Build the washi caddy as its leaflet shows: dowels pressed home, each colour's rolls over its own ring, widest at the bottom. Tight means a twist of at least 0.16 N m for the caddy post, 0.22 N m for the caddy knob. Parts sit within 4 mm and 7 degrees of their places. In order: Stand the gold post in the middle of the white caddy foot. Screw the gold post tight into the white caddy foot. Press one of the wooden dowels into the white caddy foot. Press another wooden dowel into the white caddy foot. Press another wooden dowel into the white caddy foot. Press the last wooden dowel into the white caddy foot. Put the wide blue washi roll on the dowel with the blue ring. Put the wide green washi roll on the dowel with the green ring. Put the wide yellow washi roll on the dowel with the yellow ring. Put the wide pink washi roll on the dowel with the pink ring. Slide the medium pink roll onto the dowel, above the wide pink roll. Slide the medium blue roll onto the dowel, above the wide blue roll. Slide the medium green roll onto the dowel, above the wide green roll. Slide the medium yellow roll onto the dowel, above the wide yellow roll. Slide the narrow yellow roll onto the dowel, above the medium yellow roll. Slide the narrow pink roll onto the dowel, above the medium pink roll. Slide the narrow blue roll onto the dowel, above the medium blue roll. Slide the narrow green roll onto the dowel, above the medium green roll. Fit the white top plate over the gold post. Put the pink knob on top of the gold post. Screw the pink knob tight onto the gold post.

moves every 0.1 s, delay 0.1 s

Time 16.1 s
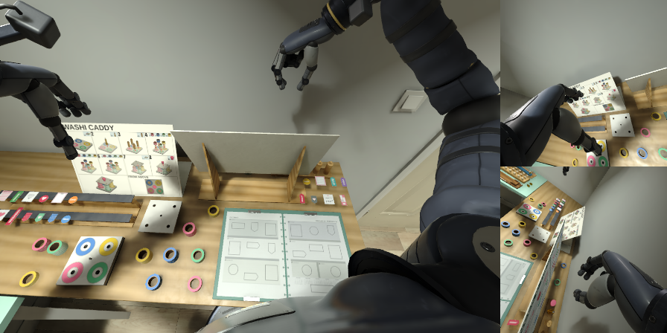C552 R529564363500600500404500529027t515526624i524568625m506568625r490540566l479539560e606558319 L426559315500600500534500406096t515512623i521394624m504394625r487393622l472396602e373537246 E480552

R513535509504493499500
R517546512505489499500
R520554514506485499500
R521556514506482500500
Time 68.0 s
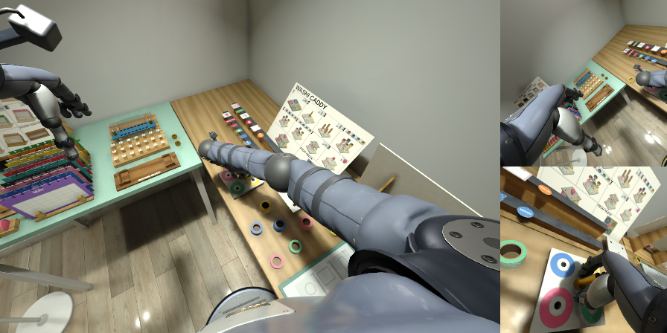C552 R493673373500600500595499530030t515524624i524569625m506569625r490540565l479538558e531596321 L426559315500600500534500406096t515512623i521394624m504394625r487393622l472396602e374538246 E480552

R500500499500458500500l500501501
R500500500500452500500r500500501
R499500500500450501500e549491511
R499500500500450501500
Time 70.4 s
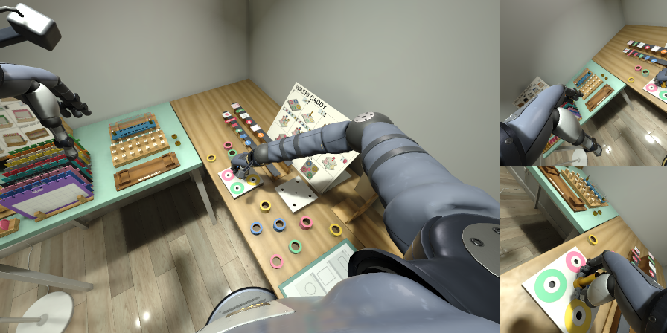C552 R492673372500600500423500564017t515530624i523562625m506562625r490540564l479539557e570577332 L426559315500600500534500406096t515512623i521394624m504394625r487393622l472396602e373538246 E480552

Rr500500497
R500500499500502500500i499494498r500500497l500500498
R500501499499516499500r500500497l500500498e504514494
R500501500499534499500
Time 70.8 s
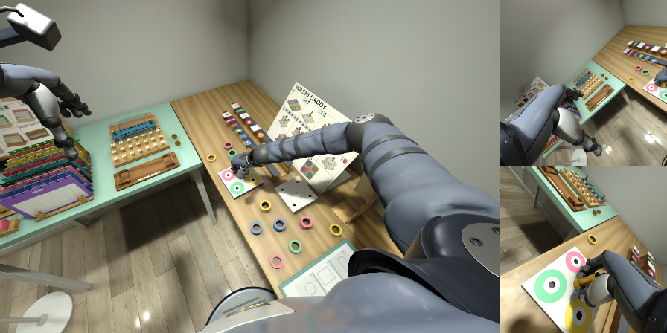C552 R492673372500600500426500567017t515530624i524561625m506562626r490540561l479540554e571577332 L426559315500600500534500406096t515512623i521394624m504394625r487393622l472396602e373538246 E480552

R501500500501545500500t502515496i499493498m500492497r500501497l500501498e495528490
R501500500501549500500t502517495m500491496l500501498
R500501501501551500500t502518494i498491497
R500501501500551499500m499490496r499501499l500501499e464520494
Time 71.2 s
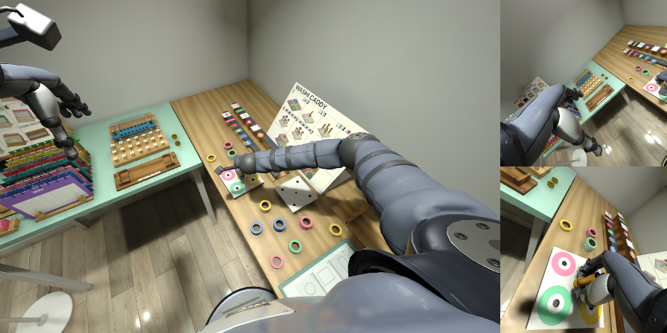C552 R492673372500600499483501599016t515531624i524561625m506562625r490541557l479541552e568588328 L426559315500600500534500406096t515512623i521394624m504394625r487393622l472396602e373538246 E480552

R500500501500551499500l500501499
R501500501500551499500e454513493
R501500500501551499500t503519494r500501499
R501500500501551499500
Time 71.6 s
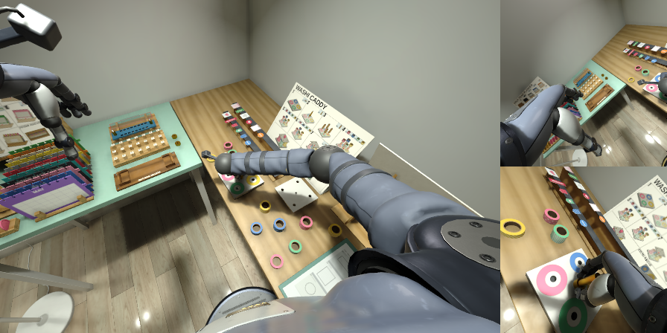C552 R493673372499600499556501583016t514530624i524561625m505561625r490542557l478542551e552596325 L426559315500600500534500406096t515512623i521394624m504394625r487393622l472396602e373538246 E480552

R501500500500547499500
R501500500500539499500
R501500500500534500500
R501500500500525500500t502510497i499496499m500496498e464487493
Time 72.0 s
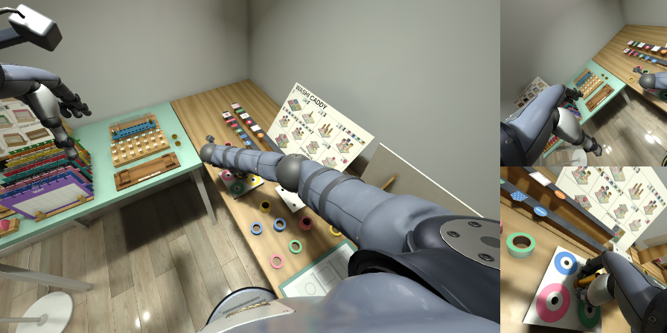C552 R493673372500600500595500531016t514530624i524561625m505561625r490542556l478542551e531598320 L426560315500600500534500406096t515512623i521394624m504394625r487393622l472396602e373538246 E480552

R501500500500512499500t501500500i500499500m500499500
Rt500498500i500501500m500502500
R501500500t500497500i500503500m500503500
Rt500497500i500504500m500504500
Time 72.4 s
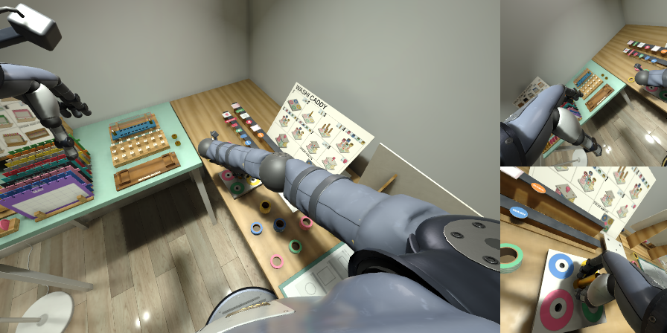C552 R493673372501600500599499514019t514528624i524562625m505562625r490542556l478542551e520594318 L426559315500600500534500406096t515512623i521394624m504394625r487393622l472396602e373538246 E480552

Rt500496500i500507500m500506500r500499502l500499501
Rt501496500r500497503l501497503
Rt501499500m501504500r500499506l500499504
Rr500499504l500499503
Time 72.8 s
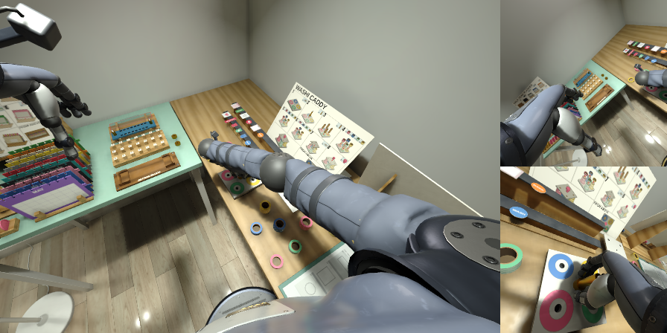C552 R493673372501600500599499514030t514523624i524568625m505568625r490540558l478540553e520594317 L426559315500600500534500406096t515512623i521394624m504394625r487393622l472396602e373538246 E480552

Rr500500503l500501504
Rr500500502l501499505
Rr500500502l501499504
R500500500500492501500r500500502
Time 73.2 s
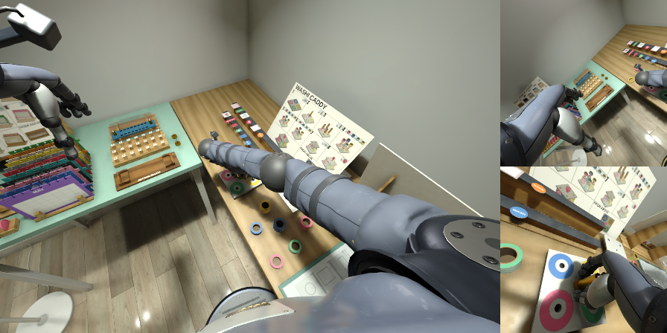C552 R493673372501600500599499514030t515524624i524569625m506570625r490540563l479540558e520594317 L426559315500600500534500406096t515512623i521394624m504394625r487393622l472396602e373538246 E480552

R500500500500479501500r500500502
R501500500500470500500r500500502
R501500500500464500500e542502512
R500500500500457500500
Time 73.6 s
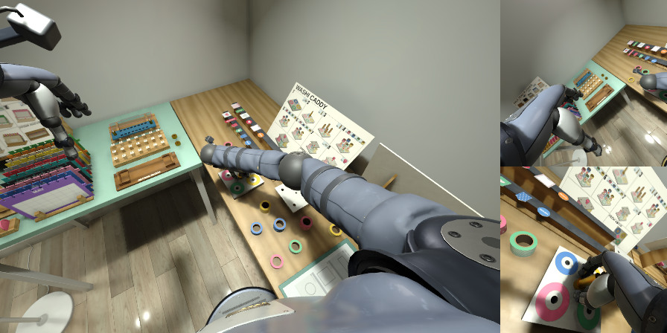C552 R492673372500600500588500547030t515524624i524569625m506570625r490540565l479539559e532597321 L426559315500600500534500406096t515512623i521394624m504394625r487393622l472396602e373538246 E480552

R500500500500450500500
R500500499499448500500e551489511
R500499499499448501500
R500500500499447501500e544482507
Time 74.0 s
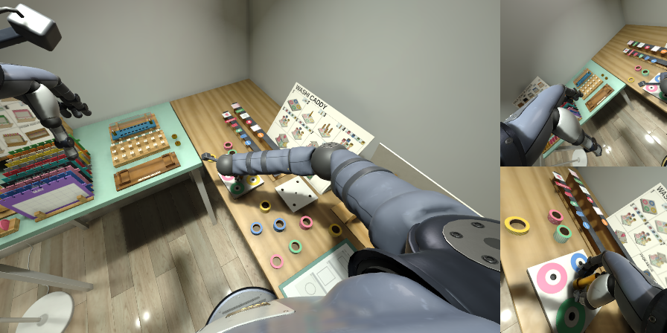C552 R493673372501600500533500594030t515524624i524569625m506570625r490540566l479539559e553594326 L426559315500600500534500406096t515512623i521394624m504394625r487393622l472396602e373538246 E480552

R500500500500447501500
R499499500500447501500e531478506
R499499500500451501500t500502500i500499500m500499500
R499499501499460501500t501507499i500497500m500496499r500501499l500500499
